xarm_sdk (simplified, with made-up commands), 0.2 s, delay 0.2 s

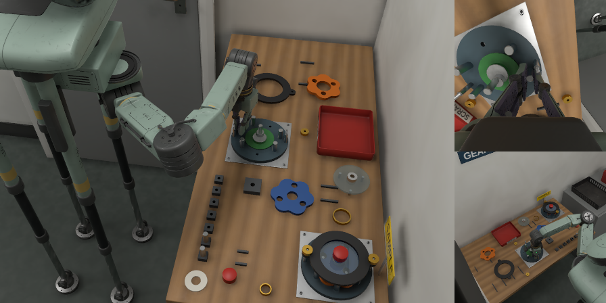R 552 85 50, 0 0 -100, -93 35 0, 11. Base. Camera 666 -957 1140, -10 65 -76, 99 15 0
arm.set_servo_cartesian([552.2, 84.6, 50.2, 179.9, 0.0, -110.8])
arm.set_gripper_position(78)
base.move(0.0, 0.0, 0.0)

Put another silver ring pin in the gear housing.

arm.set_servo_cartesian([552.3, 84.6, 50.5, 179.9, 0.0, -111.3])
arm.set_gripper_position(185)
base.move(-0.1, -0.2, 0.0)
